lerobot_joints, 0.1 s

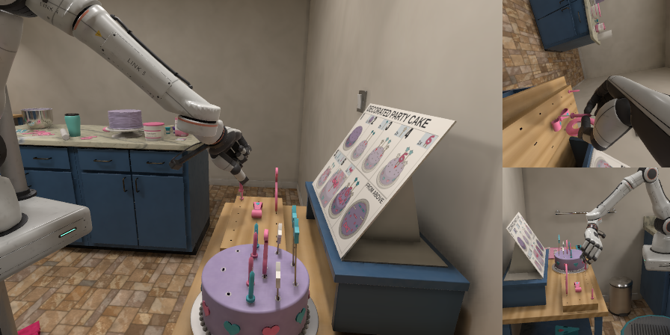R joints -25 20 111 -89 -57 29, 537 417 1029, 47 41 -78, -57 81 9, 0, tips 24 53 155, 26 79 157, 9 62 100, -14 57 89, -30 56 80. Torso joints 571. Camera 827 -350 1306, -32 91 -28, 94 33 2
{"j1.pos": -25.1, "j2.pos": 20.5, "j3.pos": 111.1, "j4.pos": -88.6, "j5.pos": -56.9, "j6.pos": 28.6, "grip.pos": 0, "thumb_x.pos": 24.1, "thumb_y.pos": 53.0, "thumb_z.pos": 154.5, "index_x.pos": 25.9, "index_y.pos": 78.8, "index_z.pos": 156.9, "middle_x.pos": 9.1, "middle_y.pos": 61.6, "middle_z.pos": 100.2, "ring_x.pos": -14.4, "ring_y.pos": 57.3, "ring_z.pos": 89.0, "little_x.pos": -30.2, "little_y.pos": 55.9, "little_z.pos": 80.4, "t1.pos": 571.2}

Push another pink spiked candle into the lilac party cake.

{"j1.pos": -20.7, "j2.pos": 17.1, "j3.pos": 113.3, "j4.pos": -90.3, "j5.pos": -56.2, "j6.pos": 31.0, "grip.pos": 0, "thumb_x.pos": 24.3, "thumb_y.pos": 54.9, "thumb_z.pos": 153.9, "index_x.pos": 26.1, "index_y.pos": 77.7, "index_z.pos": 156.3, "middle_x.pos": 9.0, "middle_y.pos": 61.5, "middle_z.pos": 100.4, "ring_x.pos": -14.6, "ring_y.pos": 57.5, "ring_z.pos": 88.9, "little_x.pos": -30.0, "little_y.pos": 55.9, "little_z.pos": 80.6, "t1.pos": 571.2}
